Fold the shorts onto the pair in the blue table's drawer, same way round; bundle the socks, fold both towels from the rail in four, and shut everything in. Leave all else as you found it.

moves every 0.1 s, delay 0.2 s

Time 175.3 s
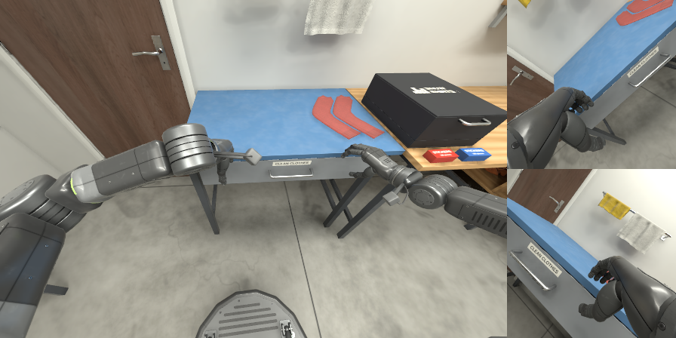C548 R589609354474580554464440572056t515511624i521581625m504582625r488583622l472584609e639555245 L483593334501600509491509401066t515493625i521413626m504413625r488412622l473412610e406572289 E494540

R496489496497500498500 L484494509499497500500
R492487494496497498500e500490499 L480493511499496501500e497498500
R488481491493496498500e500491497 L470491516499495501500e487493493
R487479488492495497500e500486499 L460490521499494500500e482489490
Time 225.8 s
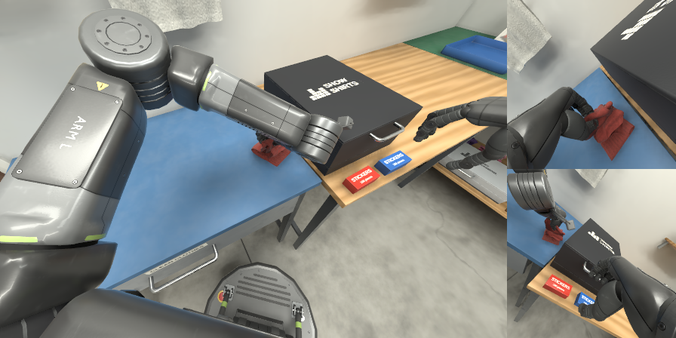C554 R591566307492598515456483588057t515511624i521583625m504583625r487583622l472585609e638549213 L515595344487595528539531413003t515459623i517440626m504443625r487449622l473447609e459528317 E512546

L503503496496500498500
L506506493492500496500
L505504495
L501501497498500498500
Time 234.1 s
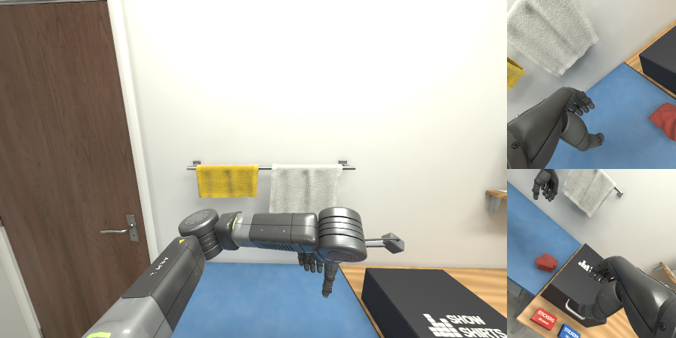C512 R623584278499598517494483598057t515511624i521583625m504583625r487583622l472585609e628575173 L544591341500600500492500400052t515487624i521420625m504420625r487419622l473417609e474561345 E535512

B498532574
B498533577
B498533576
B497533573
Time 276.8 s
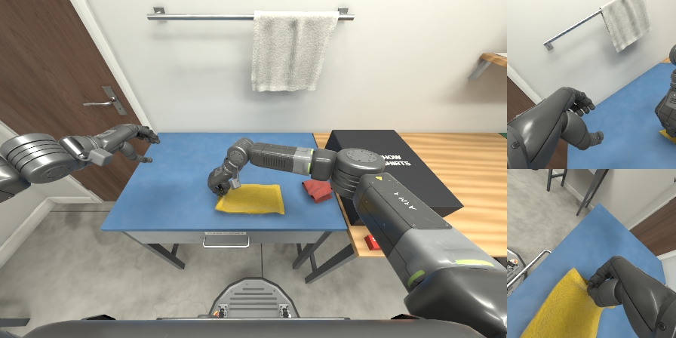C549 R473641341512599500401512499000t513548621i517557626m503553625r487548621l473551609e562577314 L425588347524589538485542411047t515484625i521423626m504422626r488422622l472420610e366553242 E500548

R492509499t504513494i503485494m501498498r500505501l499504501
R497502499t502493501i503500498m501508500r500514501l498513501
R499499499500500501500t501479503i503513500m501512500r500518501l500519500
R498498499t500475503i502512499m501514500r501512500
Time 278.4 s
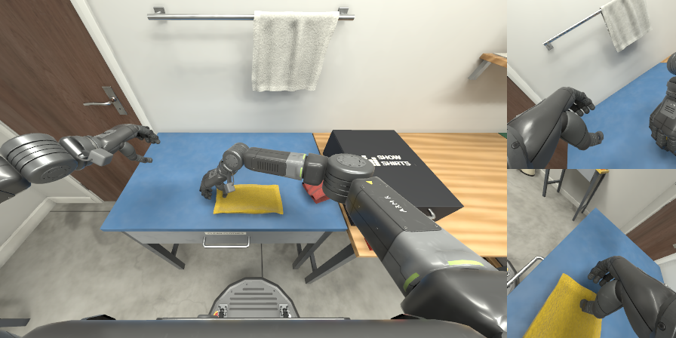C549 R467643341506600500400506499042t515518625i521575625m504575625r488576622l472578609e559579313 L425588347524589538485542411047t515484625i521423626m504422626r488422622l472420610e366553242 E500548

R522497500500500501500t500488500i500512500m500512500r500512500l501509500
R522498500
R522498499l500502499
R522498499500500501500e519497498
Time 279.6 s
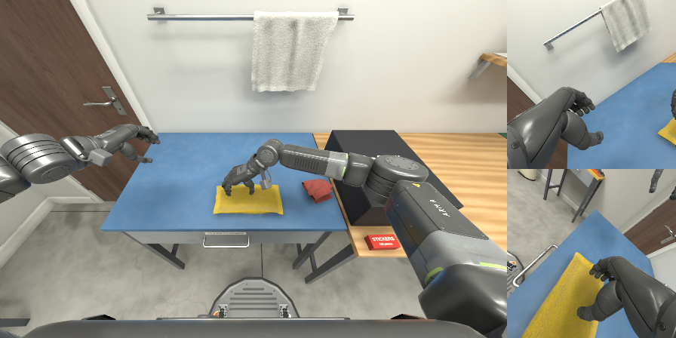C549 R491637341501600500400501499069t515505625i521589625m504589625r487589622l472591608e584578310 L425588347524589538485542410047t515484625i521423626m504422626r488422622l472420610e366553242 E500548

R513498499
hold
hold
hold
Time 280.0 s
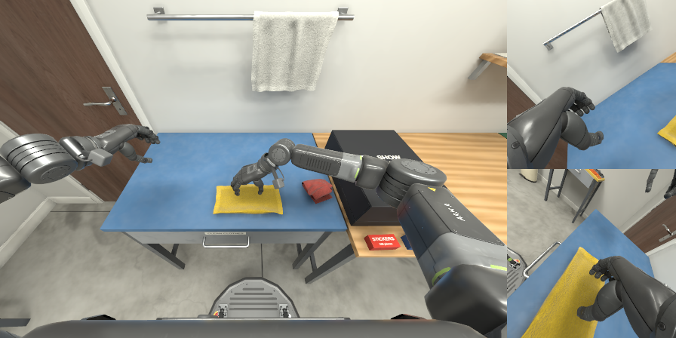C549 R499637341500600500400500500069t515505625i521589625m504589625r487589622l472591608e590578307 L425588347524589538485542411047t515484625i521423626m504422626r488422622l472420610e366553242 E500548

R499508500
R499518500e495506500
R499523499
R498521499
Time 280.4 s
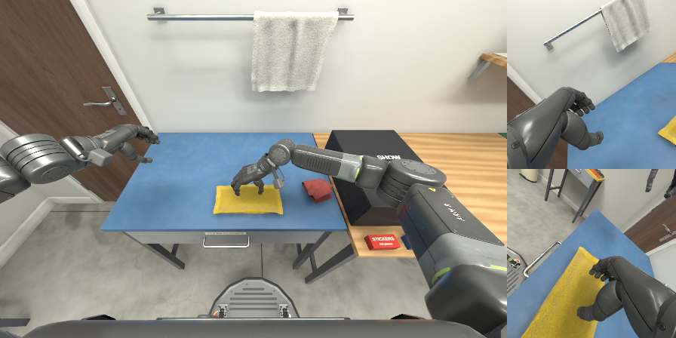C549 R499637341500600500400500499069t515505625i521589625m504589625r487589622l472591608e590579307 L425588347524589538485542411047t515484625i521423626m504422626r488422622l472420610e366553242 E500548

R499516499
R500509500501500500500
R501506500
R501505499
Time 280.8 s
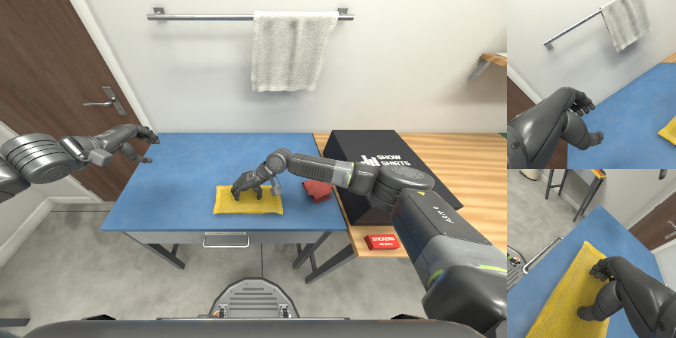C549 R497647341500600499400500499069t515505625i521589625m504589625r487589622l472591608e587583307 L425588347524589538485542410047t515484625i521423626m504422626r488422622l472420610e366553241 E500548

R501504499
hold
hold
Rt500504500i500495500m500495501r500495500l500492501
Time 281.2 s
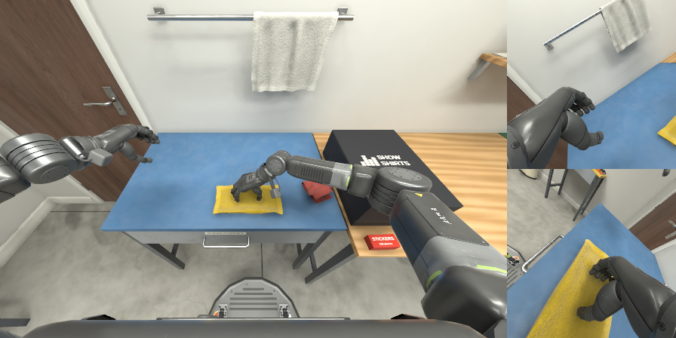C549 R497649342500600500400500499069t515505625i521589625m504589625r487589622l472591608e587584307 L425588347524589538485542411047t515484625i521423626m504422626r488422622l472420610e366553242 E500548

hold
Ri500495500m500495500r500495500l500494500
Rt500505500i500495500m500495500r500495500l500495500
Ri500495500m500495500r500495500l500495500
Rt500505500i500495500m500495500r500495500l500494500
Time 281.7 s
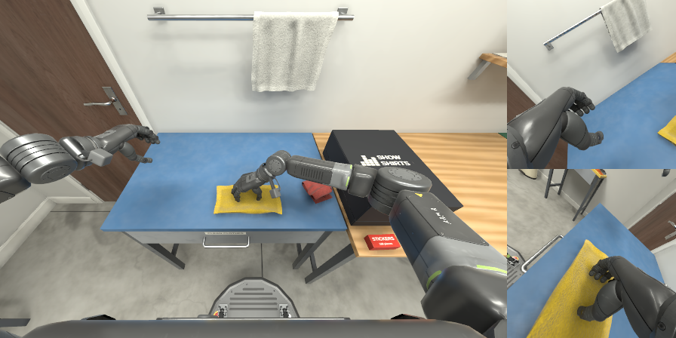C549 R497649342500600500400500499064t515506624i521585625m504585625r487584622l473583609e587584307 L425588347524589538485542411047t515484625i521423626m504422626r488422622l472420610e366553242 E500548

Rt500505500i500495500m500495500r500495500l500495500
Rt500505500i500495500m500495500r500495500l500495500
Rt500505500i500495500m500495500r500495500l500495500
Rt500506500i500495500m500495500r500495500l500495500
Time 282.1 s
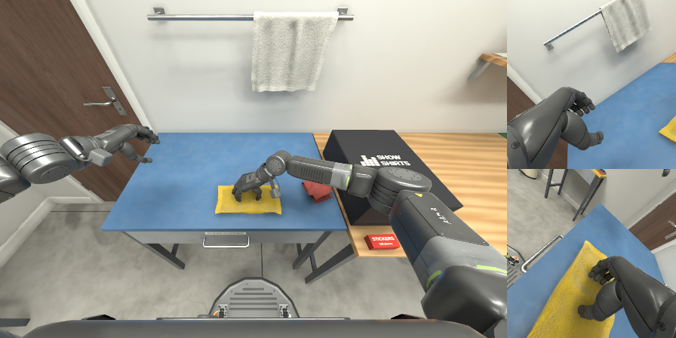C549 R497649342500600500400500499056t515509624i521580625m504580625r488578622l473576609e587584307 L425588347524589538485542411047t515484625i521423626m504422626r488422622l472420610e366553242 E500548

Ri500495500m500496500r500495500l500495500
Rt500506500i500495500m500496500r500495500l500495500
Rt501506500i500495500m500496500r500495500l500495500
Rt501506500i500495500m500496500r500495500l500495500
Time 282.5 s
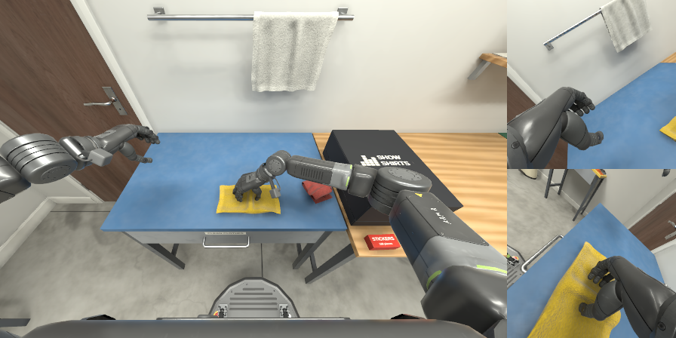C549 R497649342500600500400500499047t514512624i521575625m504574625r488572622l473570609e587584307 L425588347524589538485542411047t515484625i521423626m504422626r488422622l472420610e366553242 E500548

Rt501506500i500495500m500496501r500494500l500495500
Rt500506500i500495500m500496501r500494500l500495500
Rt500506500i500495500m500496500r500494500l500495500
Rt500506500i500495500m500495500r500494500l500495500
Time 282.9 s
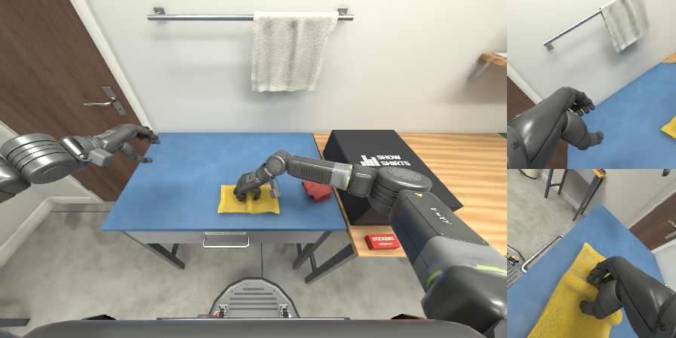C549 R497649342500600500400500499038t515517624i521570625m504570625r488565622l473563609e587584307 L425588347524589538485542411047t515484625i521423626m504422626r488422622l472420610e366553242 E500548

Rt500507500i500494500m500495500r500494500l500495500
Rt500507500i500494500m500496500r500494500l500495500
Rt500507500i500494500m500495500r500494500l500495500
Rt501508500i500494500r500494500l500495500
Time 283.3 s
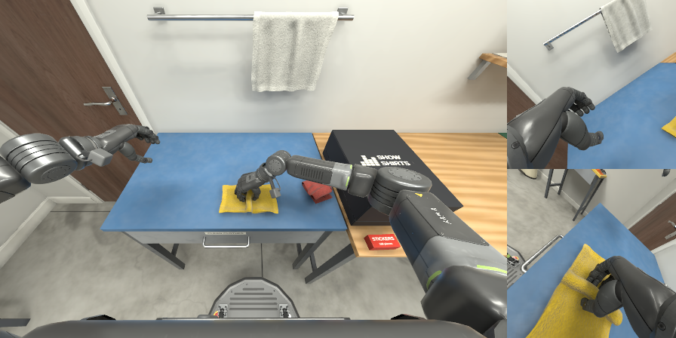C549 R497649342500600500400500499027t515522625i521565626m504564625r487558622l473557609e587584307 L425588347524589538485542411047t515484625i521423626m504422626r488422622l472420610e366553242 E500548

Rt501508499i500493499m500496500r500494499l500495500
Rt501509499i500493499m500496500r500494499
Rt500506499i500493499m500496500
Rt500503499m500496500
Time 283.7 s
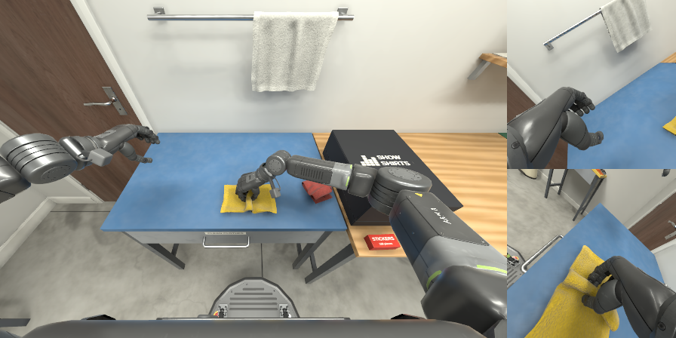C549 R497649342500600500400500499016t515528625i521558626m504559625r487551622l472551609e587584307 L425588347524589538485542411047t515484625i521423626m504422626r488422622l472420610e366553242 E500548

Ri499499499m500495500
hold
Rm500495500
Rm500495500
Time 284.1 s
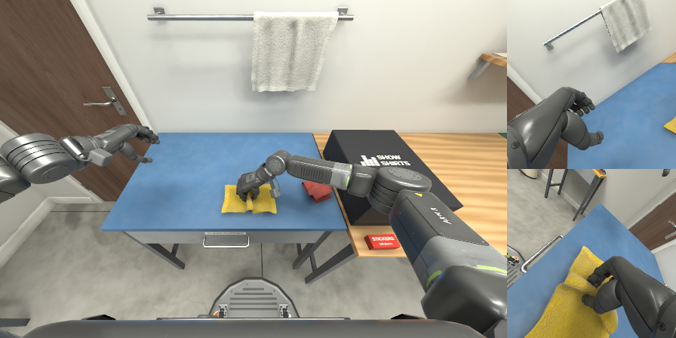C549 R497649342500600500400500499012t515528625i521555626m504555625r487547622l472549609e587584307 L425588347524589538485542411047t515484625i521423626m504422626r488422622l472420610e366553242 E500548

Rm500499500r500502500l500501500
Rt501513498i500496499m500498499r500501500
Rt502521494i500492497m500496497
Rt503526492i500488496m500494497
Rm500493497
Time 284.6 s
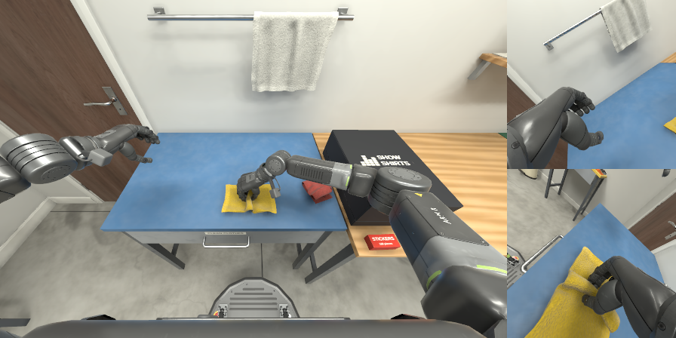C549 R497649342500600500400500499011t514528625i521556625m504552626r487548622l473550609e587584307 L425588347524589538485542411047t515484625i521423626m504422626r488422622l472420610e366553242 E500548

Rt503524492i499489496
Rt503525492i498489496m501492497r500498500l500499500
hold
Rt503525491i499488495
Rt503526491m500491496
hold
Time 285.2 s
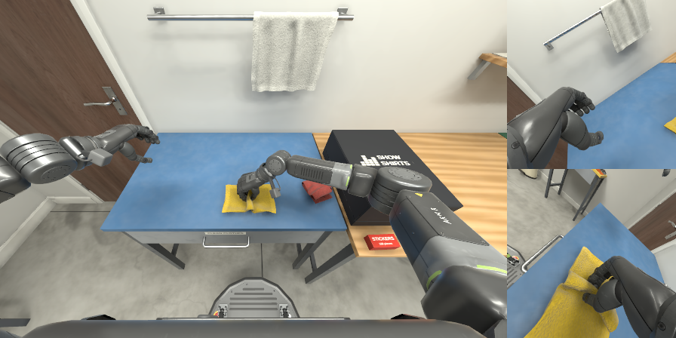C549 R497649342500600500400500499007t514531625i521554625m504553626r487548622l472549609e587584307 L425588347524589538485542411047t515484625i521423626m504422626r488422622l472420610e366553242 E500548

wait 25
R502496499
R502488500
R501483501i499488495
R501481500
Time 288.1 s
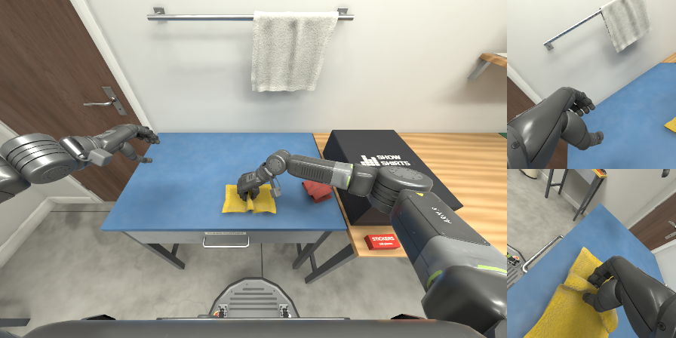C549 R498647341500600500400500499007t514532625i521554625m504552626r487547622l473549609e587583307 L425588347524589538485542411047t515484625i521423626m504422626r488422622l472420610e366553242 E500548

R501480500
R502480500i499487495
R501478500e502487504
R501476501e502485504
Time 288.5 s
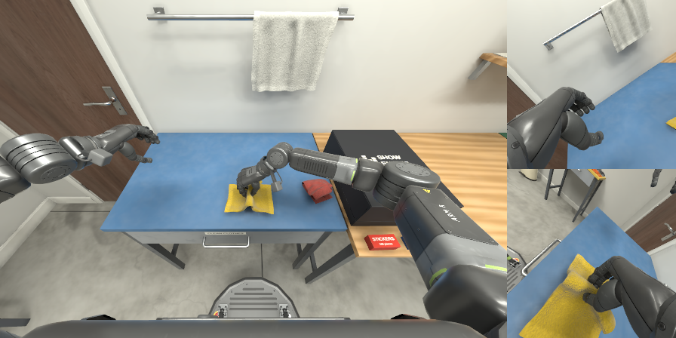C549 R498640342500600500400500499007t514532625i521554625m504552626r487547622l473549609e589580307 L425588347524589538485542411047t515484625i521423626m504422626r488422622l472420610e366553242 E500548

R501475502
R501474501
R501474501
R501474501
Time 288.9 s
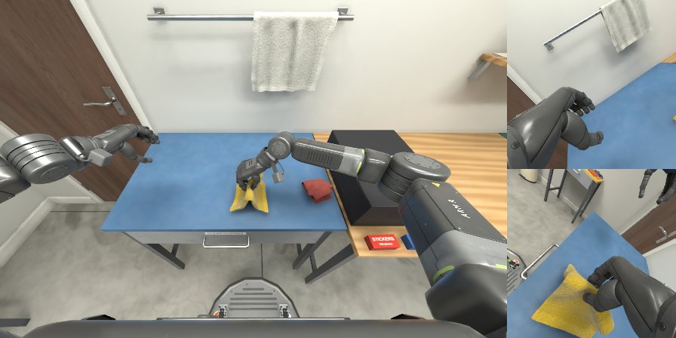C549 R498630343500600500400500499007t514532625i521554625m504552626r487547622l473549609e590575309 L425588347524589538485542411047t515484625i521423626m504422626r488422622l472420610e366553242 E500548

R501475502
R501476502
R501485500
R501494499
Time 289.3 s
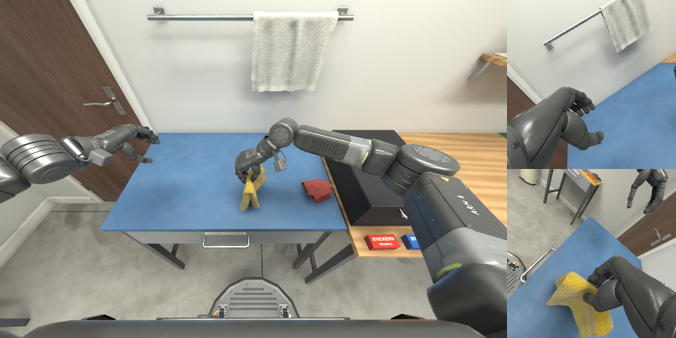C549 R498619344500600500400500499007t514532625i521554625m504552626r487547622l473549609e590570310 L425588347524589538485542411047t515484625i521423626m504422626r488422622l472420610e366553242 E500548

hold
hold
hold
hold
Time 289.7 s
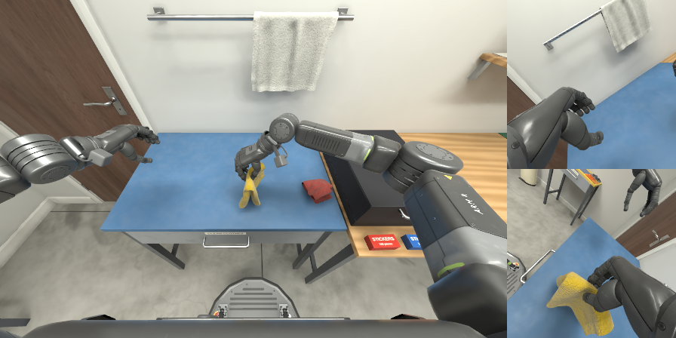C549 R498617344500600500400500499007t514532625i521554625m504552626r487547622l473549609e590568310 L425588347524589538485542410047t515484625i521423626m504422626r488422622l472420610e366553242 E500548

hold
hold
hold
hold
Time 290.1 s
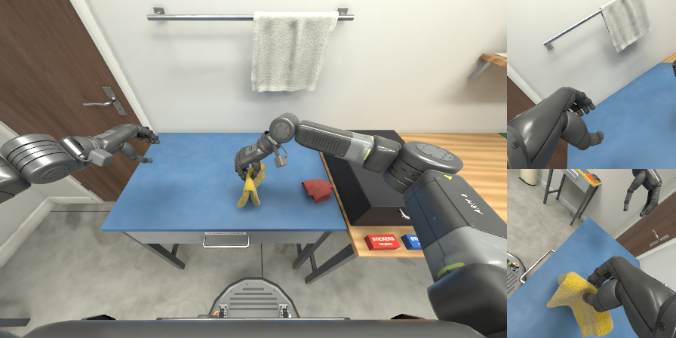C549 R498617344500600500400500499007t514532625i521554625m504552626r487547622l473549609e590568310 L425588347524589538485542411047t515484625i521423626m504422626r488422622l472420610e366553242 E500548

hold
hold
hold
hold
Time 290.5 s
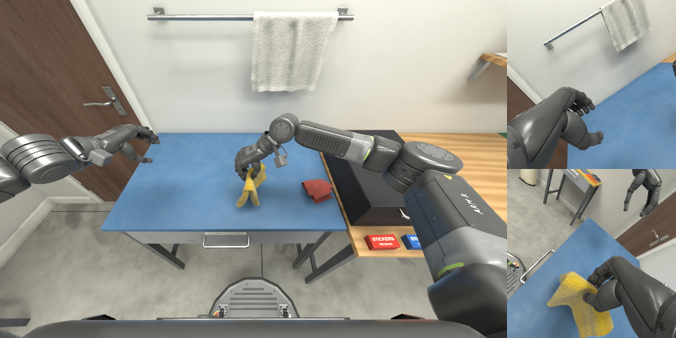C549 R498617344500600500400500499007t514532625i521554625m504552626r487547622l473549609e590568310 L425588347524589538485542411047t515484625i521423626m504422626r488422622l472420610e366553242 E500548

hold
hold
hold
hold
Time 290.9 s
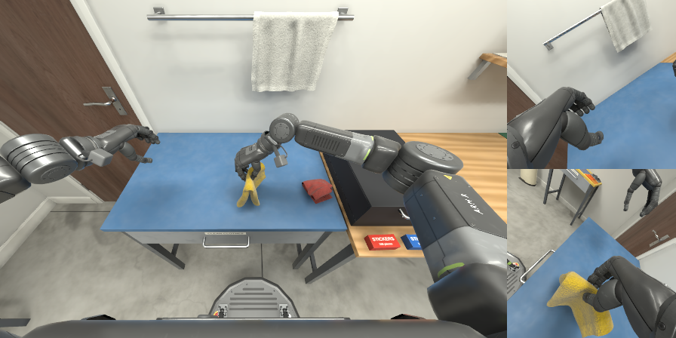C549 R498617344500600500400500499007t514532625i521554625m504552626r487547622l473549609e590568310 L425588347524589538485542411047t515484625i521423626m504422626r488422622l472420610e366553242 E500548

hold
hold
hold
hold
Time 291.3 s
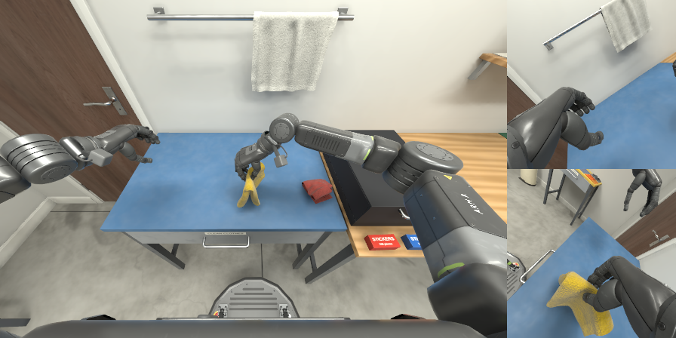C549 R498617344500600500400500499007t514532625i521554625m504552626r487547622l473549609e590568310 L425588347524589538485542411047t515484625i521423626m504422626r488422622l472420610e366553242 E500548

hold
hold
hold
hold
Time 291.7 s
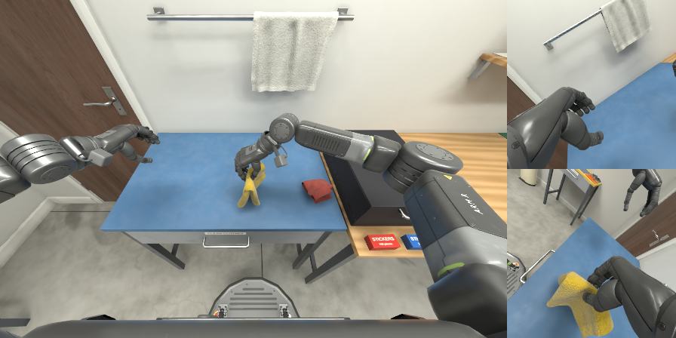C549 R498617344500600500400500499007t514532625i521554625m504552626r487547622l473549609e590568310 L425588347524589538485542411047t515484625i521423626m504422626r488422622l472420610e366553242 E500548

hold
hold
hold
hold
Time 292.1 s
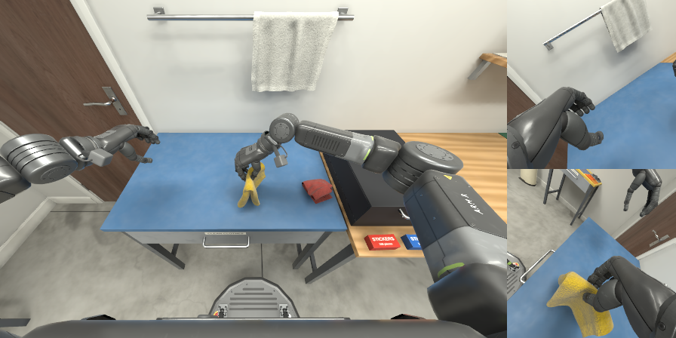C549 R498617344500600500400500499007t514532625i521554625m504552626r487547622l473549609e590568310 L425588347524589538485542411047t515484625i521423626m504422626r488422622l472420610e366553242 E500548

hold
hold
hold
hold
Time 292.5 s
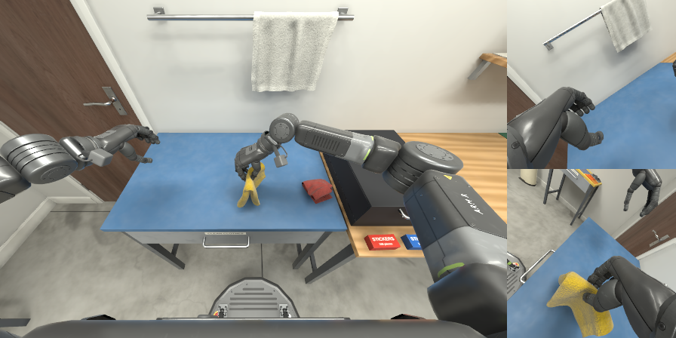C549 R498617344500600500400500499007t514532625i521554625m504552626r487547622l473549609e590568310 L425588347524589538485542411047t515484625i521423626m504422626r488422622l472420610e366553242 E500548

R506498506501507502500
R510498513501514504500e513497495
R512498516502518505500
R511498515502518505500
R511498515502518504500
